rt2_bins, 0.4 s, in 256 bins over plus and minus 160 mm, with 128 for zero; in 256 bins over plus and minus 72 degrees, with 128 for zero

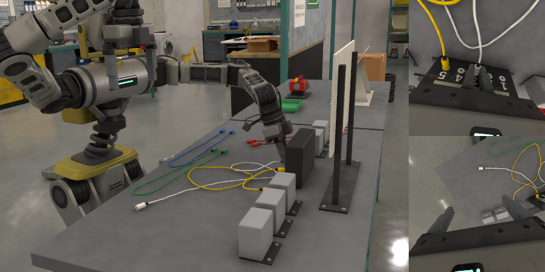R 395 -236 353, 0 0 -100, 0 100 0, 110. L 565 208 49, 32 6 -95, -19 98 0, 12. Base. Camera 1069 -900 491, -57 77 -29, 81 58 -4

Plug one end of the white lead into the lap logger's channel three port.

0 128 128 128 128 128 128 0 123 127 128 128 128 128 254 128 128 128
